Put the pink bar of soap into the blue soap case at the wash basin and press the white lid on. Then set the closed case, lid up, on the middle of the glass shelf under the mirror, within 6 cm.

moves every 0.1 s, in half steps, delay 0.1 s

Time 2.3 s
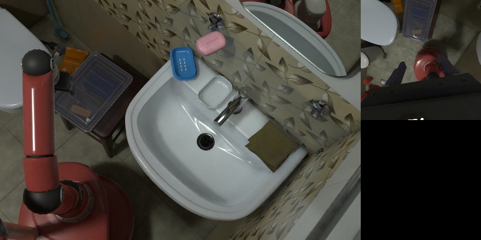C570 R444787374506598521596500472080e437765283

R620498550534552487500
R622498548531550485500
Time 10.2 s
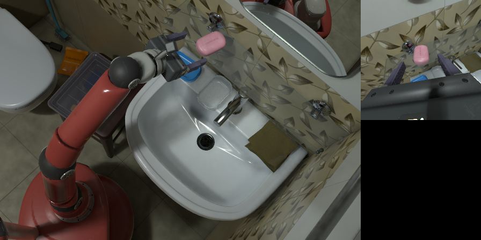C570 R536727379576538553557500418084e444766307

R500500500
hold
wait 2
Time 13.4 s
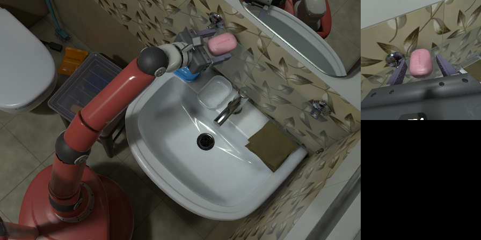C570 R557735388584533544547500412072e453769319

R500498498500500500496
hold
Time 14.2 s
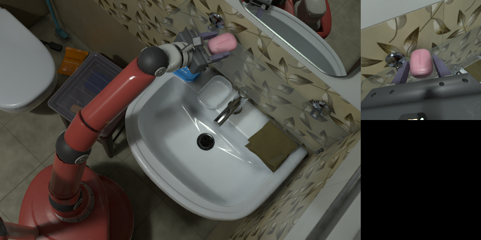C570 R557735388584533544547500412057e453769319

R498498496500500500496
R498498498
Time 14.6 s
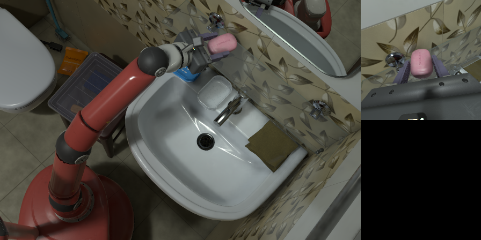C570 R557735387584533544546500411055e453769320

R465460481500510502500
R433462466498530506500
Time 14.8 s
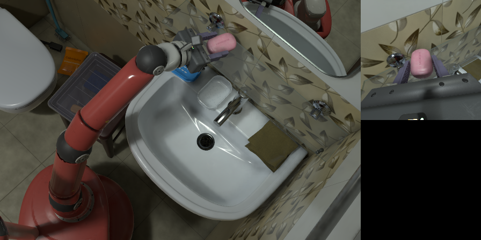C570 R552731385585534539542500409055e453770321

R406482453496550510500
R392506450496562514500
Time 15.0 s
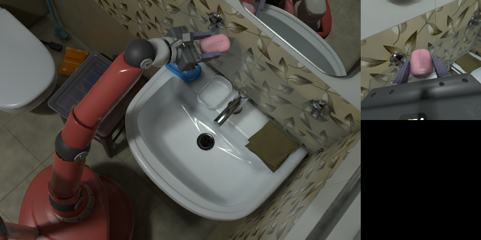C570 R545730382589537526529500404055e449769322

R395532454495568516500
R413568477495566518500
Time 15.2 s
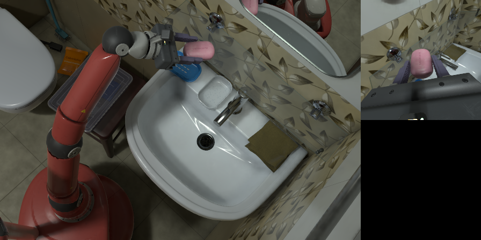C570 R531734376590544499500499400055e445770325

R432596498497562516500
R461610521498552512500
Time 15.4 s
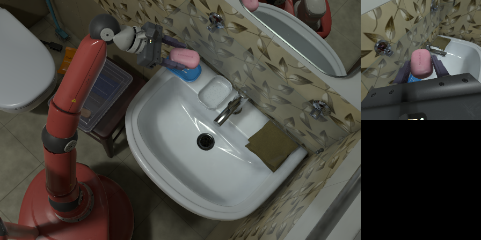C570 R526742377587547485484498401055e441771329

R485610539500544506500
R506606556500534500500
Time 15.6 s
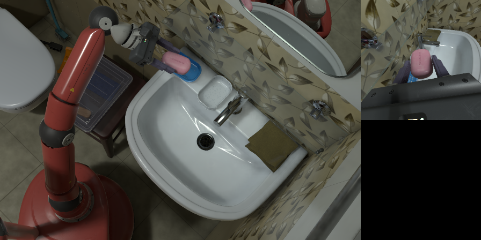C570 R524753381582549472469498405055e440773335

R520596567500526496500
R528588567500520494500
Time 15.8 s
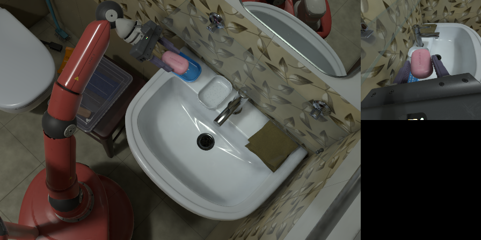C570 R527765390579548462458498409055e441777343

R530580565500518492500
R522564553500514494500
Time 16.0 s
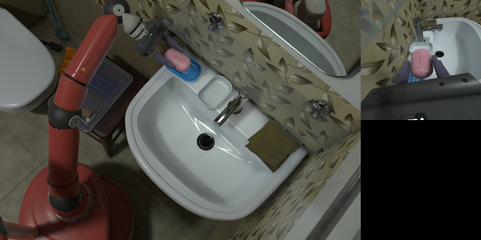C570 R530774396578545457452499412055e444783351

R517546539500510496500
R507522518500506496500
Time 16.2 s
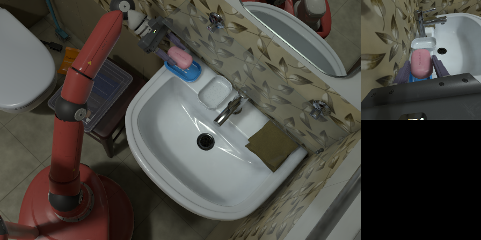C570 R531777399577545455450500414055e447788357

R502508504500502498500
R498498498
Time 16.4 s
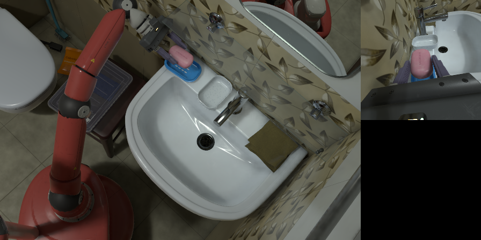C570 R531778400577544454448500414055e447789358

hold
hold
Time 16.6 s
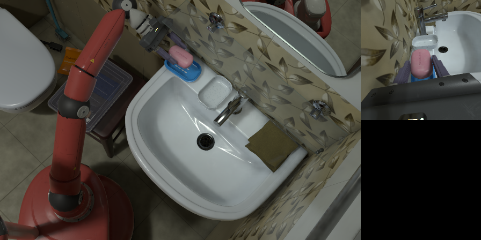C570 R531778400577544454449500414055e447789358

hold
R514518496504500506500
R526540495508500514500
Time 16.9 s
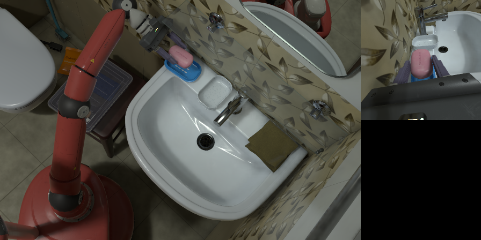C570 R531779400577544454449500414055e448789358

R524548495511502518500
R510542498513500520500
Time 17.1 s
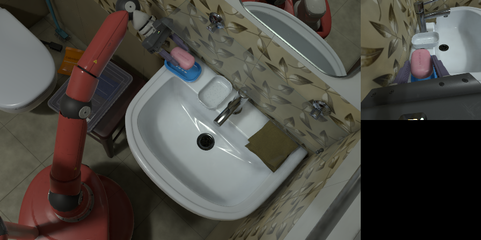C570 R535784400574550456449500414055e451789357

R500534500511500518500
R498528498509500516500
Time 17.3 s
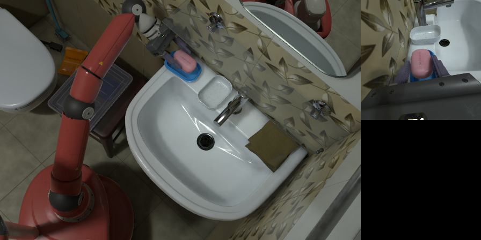C570 R535789400569559458449500414055e452789357

R498516498506500510500
R498504498
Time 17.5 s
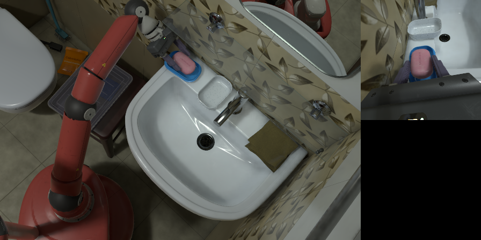C570 R535791400567563460448500414055e453789356

hold
hold
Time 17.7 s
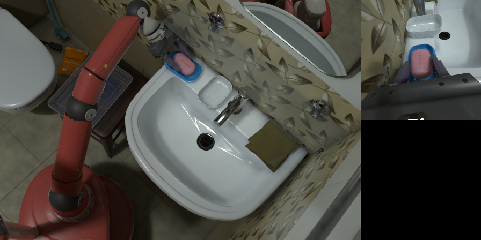C570 R535791400566563460449500414055e453789356

R498498498500500500515
hold
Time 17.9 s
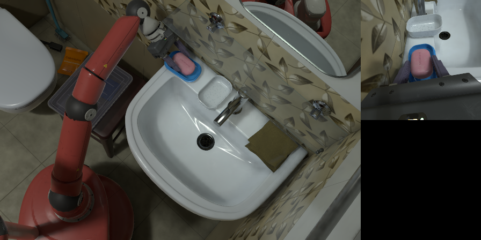C570 R535791400566563460449500414061e453789356

hold
hold
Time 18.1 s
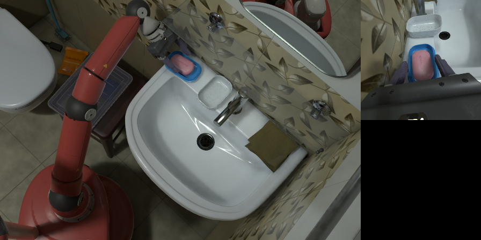C570 R535791400566563460449500414070e453789356

R500496498500500498500
R502476496494500488500
R506454494487498478500
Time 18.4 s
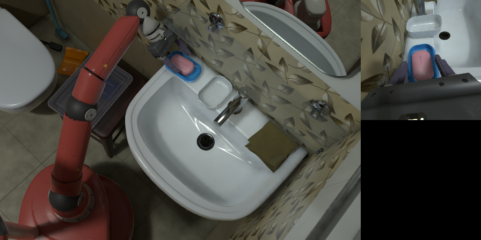C570 R535791400567562460448500414070e453789356

R519442483483484477500
R537442467483468483500
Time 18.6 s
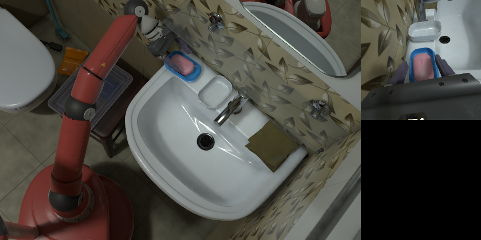C570 R537784399575552458452499412070e450787355

R554450450486450496500
R564466444488440506500
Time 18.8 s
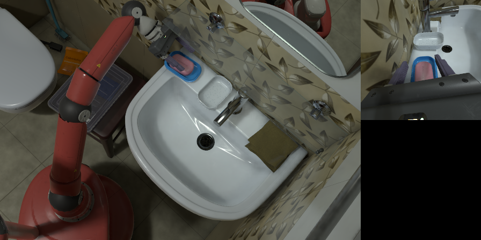C570 R542779394582548468467495406070e446780346

R566472442488434510500
R564474444488432510500
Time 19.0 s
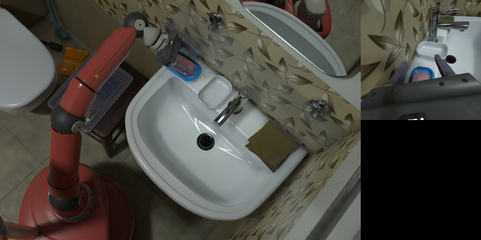C570 R548777390585549481483491402070e445773334

R560478444488432508500
R552482440490432506500
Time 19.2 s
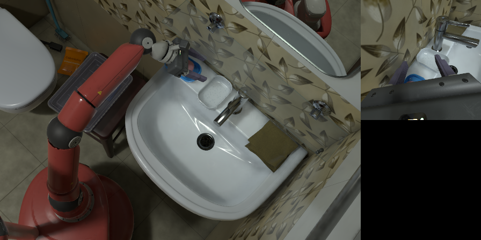C570 R556774383585552503513485402070e446769323

R530494437498434504500
R504508434506436502500
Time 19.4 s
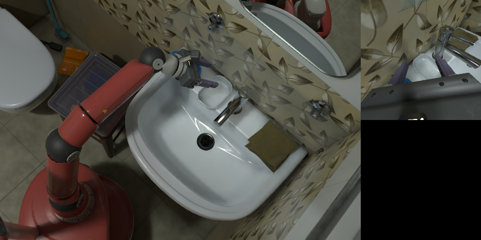C570 R560773377581554522536483408070e446767313

R474528435516440503500
R454540438524446505500
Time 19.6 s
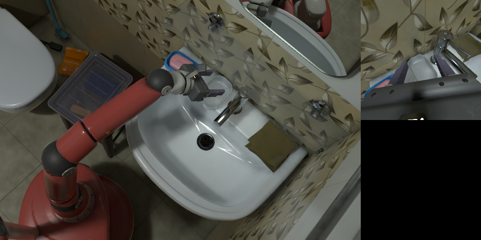C570 R558776370574553542555488417070e442765302

R452538448524458505500
R461530465518470505500
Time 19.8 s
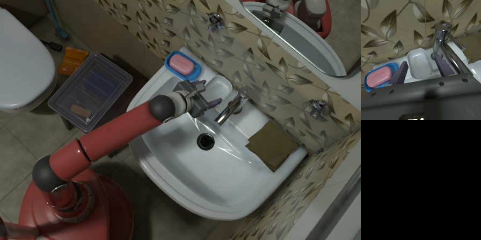C570 R554779365567551554565495424070e437764293

R479518483508482504500
hold
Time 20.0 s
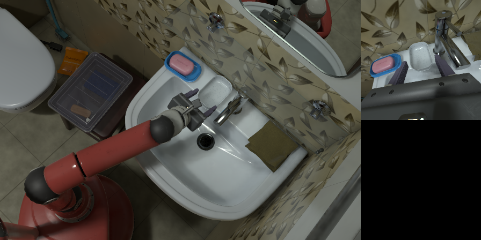C570 R550782362561548563572500431070e436764289

R498500502
R498500502500500500500
